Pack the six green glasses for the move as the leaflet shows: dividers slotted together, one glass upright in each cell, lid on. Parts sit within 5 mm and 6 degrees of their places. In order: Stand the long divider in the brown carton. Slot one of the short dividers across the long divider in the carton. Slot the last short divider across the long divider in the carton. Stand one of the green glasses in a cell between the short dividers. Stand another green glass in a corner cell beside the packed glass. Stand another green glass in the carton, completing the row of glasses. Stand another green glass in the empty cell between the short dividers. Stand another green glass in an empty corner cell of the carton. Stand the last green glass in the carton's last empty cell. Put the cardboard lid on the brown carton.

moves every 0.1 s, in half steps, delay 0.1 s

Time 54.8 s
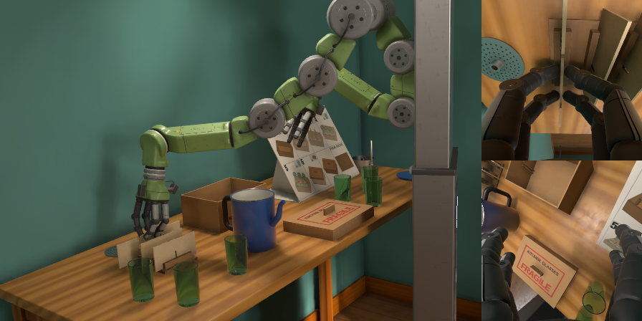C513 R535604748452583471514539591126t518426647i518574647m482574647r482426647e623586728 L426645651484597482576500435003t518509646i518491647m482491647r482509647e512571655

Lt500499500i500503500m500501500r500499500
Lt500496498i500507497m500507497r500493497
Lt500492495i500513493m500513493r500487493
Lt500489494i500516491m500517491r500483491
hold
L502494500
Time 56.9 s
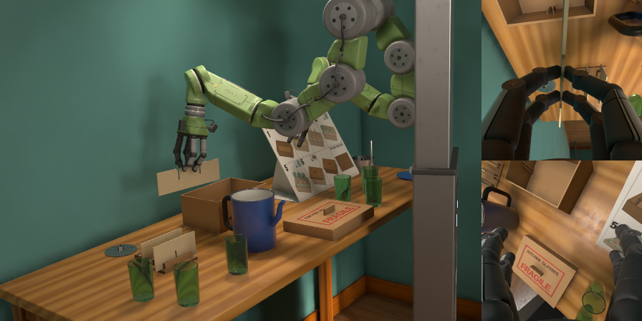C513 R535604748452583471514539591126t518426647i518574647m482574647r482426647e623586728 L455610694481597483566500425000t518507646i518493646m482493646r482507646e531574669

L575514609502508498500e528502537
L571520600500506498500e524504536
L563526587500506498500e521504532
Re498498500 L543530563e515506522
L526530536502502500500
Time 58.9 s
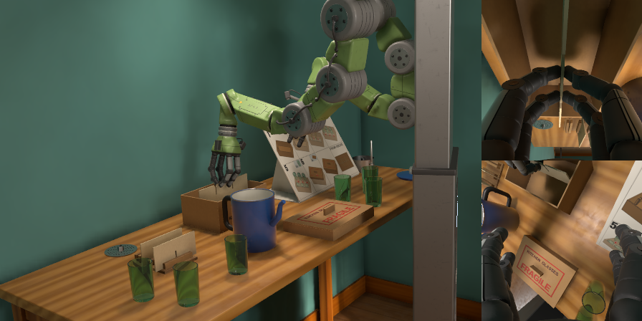C513 R535604749452583471514539591126t518426647i518574647m482574647r482426647e623586728 L476634725485597481577499436000t518507646i518493646m482493646r482507646e538577681

L502544498
L502538500
L502530500
L502520498
L502510498
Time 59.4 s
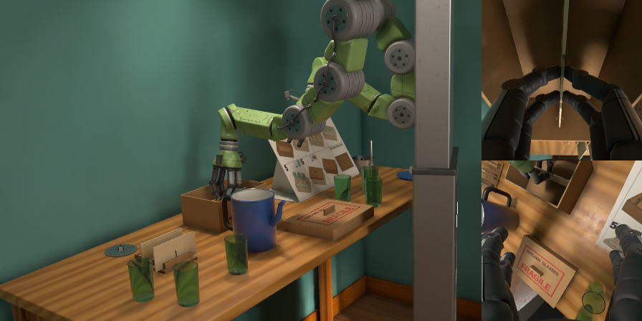C513 R535604749452583471514539591126t518426647i518574647m482574647r482426647e623586728 L476645725485597481577500436000t518507646i518493646m482493646r482507646e538579681

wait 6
L502500498
hold
hold
Lt500495498i500507497m500508497r500492497
Lt500501500i500501500m500501500r500499500
Li500499500m500499500r500501500
Lt500502500i500499500m500499500r500502500
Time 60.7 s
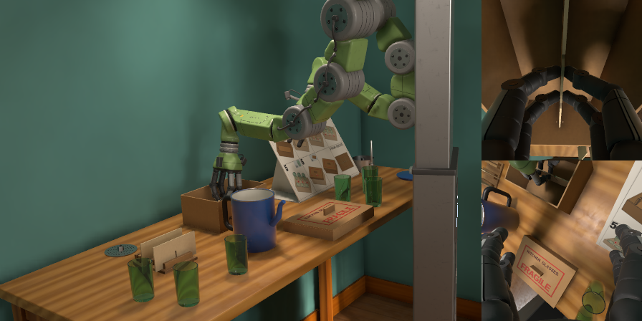C513 R535604749452583471514539591126t518426647i518574647m482574647r482426647e623586728 L476646725485597482577500436000t518508646i518492646m482492647r482508647e538579680

L500502498t500502500i500498500m500498500
Lt500503500i500497500m500497500r500502500
Lt500505500i500494500m500494500r500506500
hold
Lt500503500i500496500
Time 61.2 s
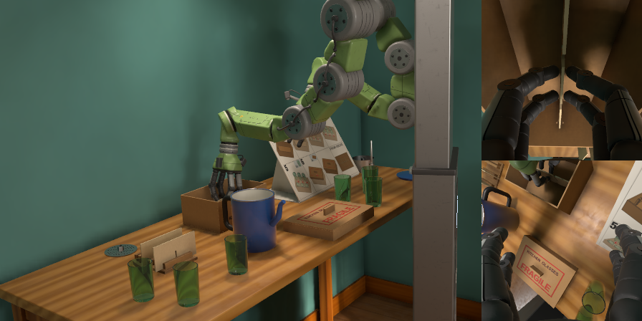C513 R535604749452583471514539591126t518426647i518574647m482574647r482426647e623586728 L476647725485597482577500436009t518513646i518488646m482487647r482512647e538579680

hold
Lm500499500r500501500
Li500499500
hold
hold
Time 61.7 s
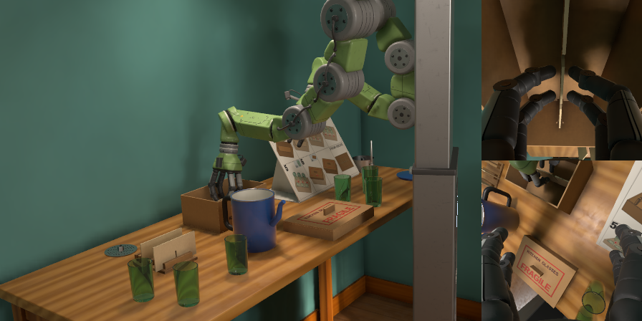C513 R535604749452583471514539591126t518426647i518574647m482574647r482426647e623586728 L476646725485597482577500436014t518515646i518485646m482485647r482515647e538579680

L502480498t500504500i500496500m500496500r500504500
L502460498
L498436490
L491422477
L474420444498500502500
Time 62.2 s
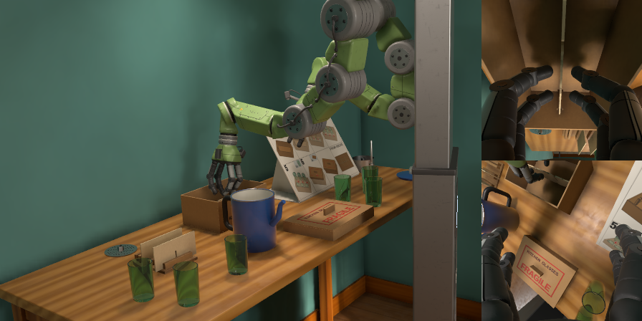C513 R535604749452583471514539591126t518426647i518574647m482574647r482426647e623586728 L475637724485597482577500436022t518519646i518481646m482481647r482519647e539579680

L458430413
L447448390497500505500
L443466381495500507500
L446478376493500507500
L450484373494500509500
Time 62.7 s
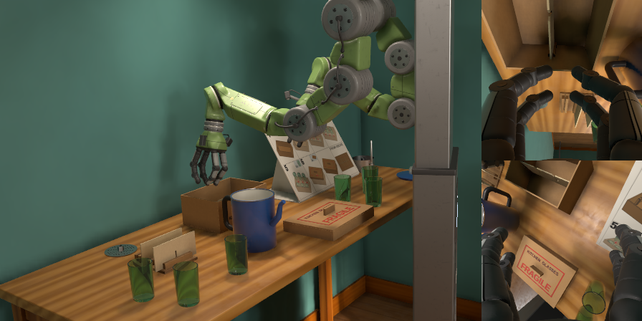C513 R535604749452583471514539591126t518426647i518574647m482574647r482426647e623586728 L463623700481596480577502436022t518519646i518481646m482481647r482519647e538578671

L454488373494500509500
L460494371494500509500
L465500370494500511500
L469504369494500511500
L473510369494500509500
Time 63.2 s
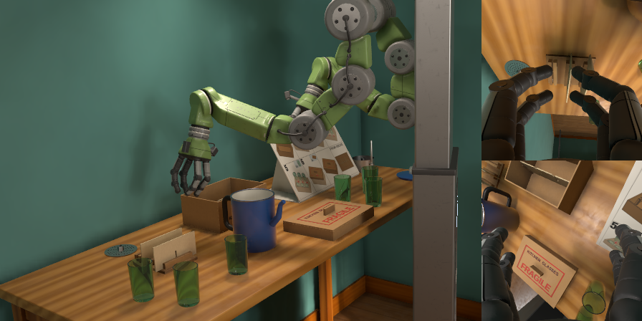C513 R535604749452583471514539591126t518426647i518574647m482574647r482426647e623586728 L452622667473593477576506435022t518519646i518481646m482481647r482519647e539582660

L475514368496500509500
L480526380495500507500
L483534395495500507500
L490540429
L494538462499502504500
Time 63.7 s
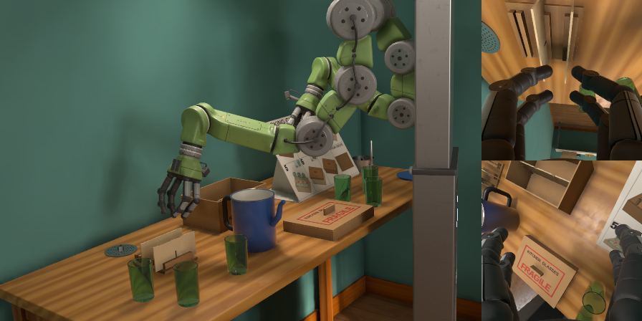C513 R535604748452583471514539591126t518426647i518574647m482574647r482426647e623586728 L446628636468591474576508435022t518519646i518481646m482481647r482519647e542584651

L499524486
L502510498498500502500
L502500502
hold
hold
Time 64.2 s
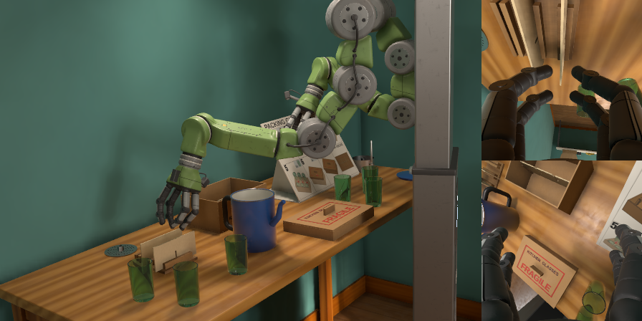C513 R535604748452583471514539591126t518426647i518574647m482574647r482426647e623586728 L445632633466590473575509435022t518519646i518481646m482481647r482519647e543586650

hold
L502498502
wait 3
L502516502t500496500i500504500m500504500r500496500
L502534502t500497499i500505498m500506498r500495498
L502552502t500499500i500501500m500502500r500498500
L502554500t500499499i500502499m500503499r500497499
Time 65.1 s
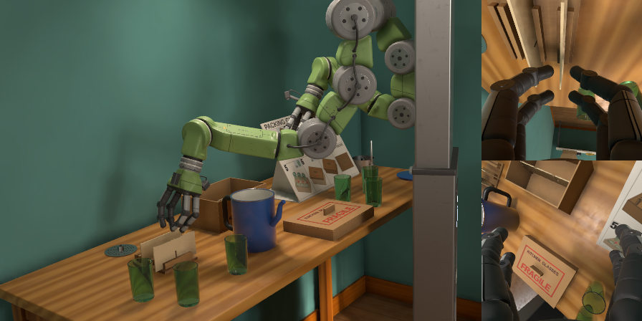C513 R535604748452583471514539591126t518426647i518574647m482574647r482426647e623586728 L445636634467590473575509435017t518516646i518483646m482484646r482516646e543586650

L502546500t500495499i500507498m500507498r500492498
L502530500t500501500i500499500m500500501r500500501
L502516502t500497500i500504499m500505499r500495499
Lt500501501i500497502m500497501r500504501
Lt500498500i500502500m500503499r500497499
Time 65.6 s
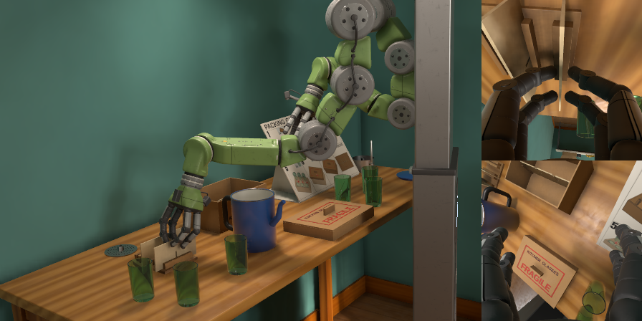C513 R535604748452583471514539591126t518426647i518574647m482574647r482426647e623586728 L445646634467590473575509435013t518515645i518486645m482487646r482512646e543587650

L504498499t500501501i500498502m500497501r500504501
Lt500499501i500501501m500501501r500499501
Lt500497501i500503501m500503501r500497501
Lt500495500i500505500
Lt500495500i500505500m500505500r500495500
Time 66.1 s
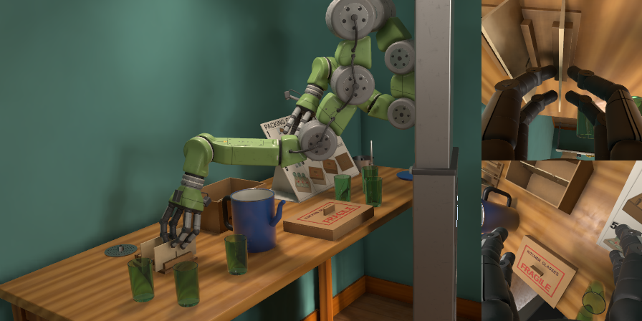C513 R535604748452583471514539591126t518426647i518574647m482574647r482426647e623586728 L445646634466590473575509435010t518513647i518487647m482488647r482512647e544587650

Lt500495500i500505500m500505500r500495500
Lt500495500i500505500m500505500r500495500
Lt500498499i500503499m500503499r500497499
Lt500495496i500509495m500509495r500491495
Lt500491495i500515492m500515492r500486492
Lt500489494i500516491m500517491r500484491
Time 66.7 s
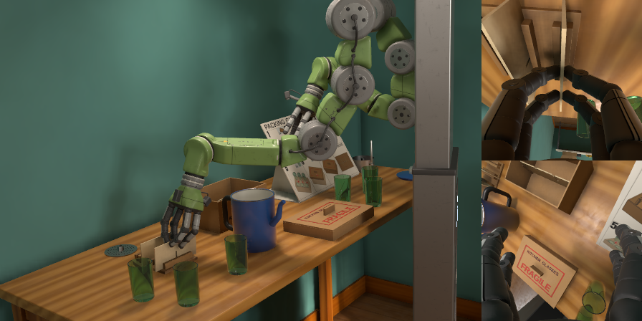C513 R535604748452583471514539591126t518426647i518574647m482574647r482426647e623586728 L445646634466590473575509435000t518508647i518492647m482492647r482507647e544587650

Lt500490495i500515492m500516492r500484492
L502494500i500514493
L502478500
L502458502
L504428507
